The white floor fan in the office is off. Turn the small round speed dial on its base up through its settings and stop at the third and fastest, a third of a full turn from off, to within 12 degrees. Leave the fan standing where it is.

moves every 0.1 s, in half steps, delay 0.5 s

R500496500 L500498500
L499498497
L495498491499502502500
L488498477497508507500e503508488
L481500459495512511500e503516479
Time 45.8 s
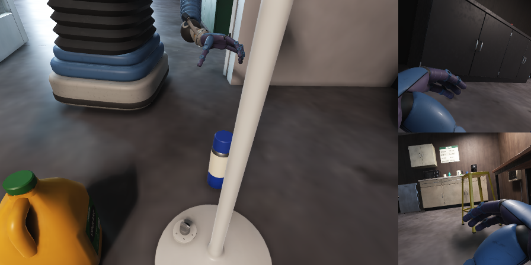C537 R370543301575545453471459414116t515473639i523611642m506611642r489611637e303487454 L520556429508541409404528504116t515527639i523389642m506389642r489389637e483468572

L474500442493516515500e504522471
L465500427494520517500e505528465
L458500417495524522500e506530457
L452500408495528526500e508534449
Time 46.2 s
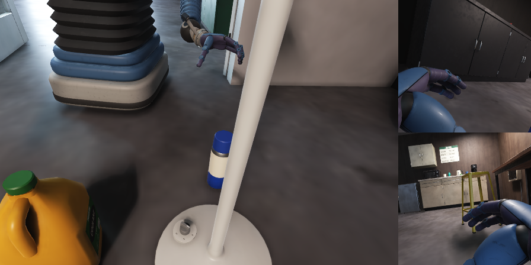C537 R370543301575545453471459414116t515473639i523611642m506611642r489611637e303486454 L518556426505540408404526506116t515527639i523389642m506389642r489388637e483469571

L447500399498530528500e509536442
L444502396502530529500e510540434
L443500393505530533500e510540430
L443500393511530534500e509538423
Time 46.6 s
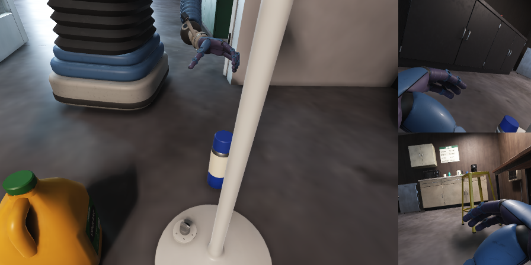C537 R370543301575546453471459414116t515473639i523611642m506611642r489611637e303487454 L510557411487535407403514519116t515527639i523389642m506389642r489388637e484475564

L446500396516528532500
L452500399521526531500e508536414
L458502404526522529500e510534410
L469500409530518527500e508530409
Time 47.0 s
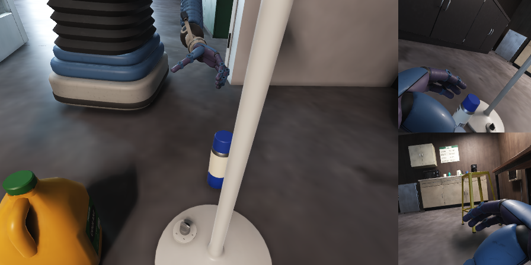C537 R370543301575546453471459414116t515473639i523611642m506611642r489611637e303487454 L497557390460530413408492539116t515527639i523389642m506389642r489388637e486483550

L475496414533512524500e506526408
L485496421535508520500e506524408
L494496427537502515500e506520408
L504492434538498513500e507514411
